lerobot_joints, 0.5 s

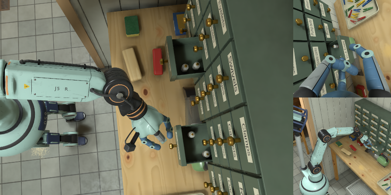R joints 6 15 90 -49 45 -100, 599 -194 376, 45 -58 -68, -34 59 -73, 40, tips 0 28 102, 25 16 152, -23 13 147. Torso joints 305. Camera 544 -197 1128, 2 19 -98, 99 -12 0
{"j1.pos": 5.7, "j2.pos": 14.8, "j3.pos": 89.9, "j4.pos": -48.8, "j5.pos": 44.9, "j6.pos": -99.7, "grip.pos": 28, "thumb_x.pos": 0.0, "thumb_y.pos": 28.5, "thumb_z.pos": 102.3, "index_x.pos": 24.9, "index_y.pos": 15.7, "index_z.pos": 152.5, "middle_x.pos": -23.1, "middle_y.pos": 13.1, "middle_z.pos": 147.0, "t1.pos": 304.7}

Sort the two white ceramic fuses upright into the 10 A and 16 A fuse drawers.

{"j1.pos": 6.2, "j2.pos": 7.9, "j3.pos": 97.8, "j4.pos": -49.4, "j5.pos": 44.3, "j6.pos": -98.8, "grip.pos": 67, "thumb_x.pos": 0.0, "thumb_y.pos": -58.6, "thumb_z.pos": 146.4, "index_x.pos": 52.4, "index_y.pos": 30.0, "index_z.pos": 146.1, "middle_x.pos": -53.1, "middle_y.pos": 31.0, "middle_z.pos": 146.3, "t1.pos": 304.7}
